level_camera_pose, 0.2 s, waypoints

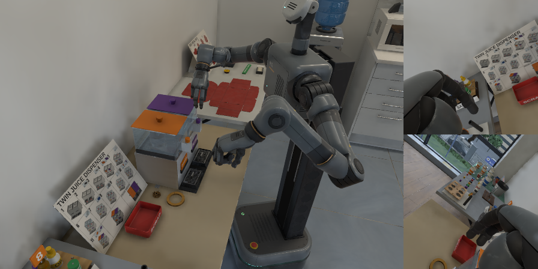R 4 675 1173, -2 99 -12, -27 -12 -95, 70, tips 17 3 123, 27 90 125, 6 90 124, -13 40 66. L 79 611 689, -9 100 0, 100 9 0, 20, tips 17 -21 123, 26 -71 125, 6 -43 74, -13 -40 66. Base. Camera 1115, 0 59 81, 100 -1 0
R501669543498599488473488405070t500500500i500500500m500500500r500500500 L520653422491600500600509500020t500500500i500500500m500500500r500500500 B500500500

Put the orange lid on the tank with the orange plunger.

R502669543498599488473488404070t500499500r500500499
